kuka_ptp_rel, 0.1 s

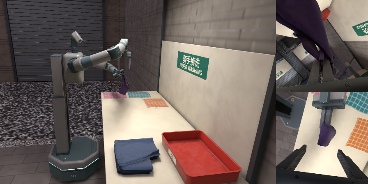R joints 113 33 -86 104 -67 101 -26, 545 -137 430, 0 0 -100, 99 17 0, 100. L joints 70 38 -86 120 -3 0 46, 539 -101 334, 17 -99 0, 86 15 49, 6. Torso joints 751. Base. Camera 282 -2088 775, 20 94 -29, 98 -20 4

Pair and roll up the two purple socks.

L: GRIP(0.3)
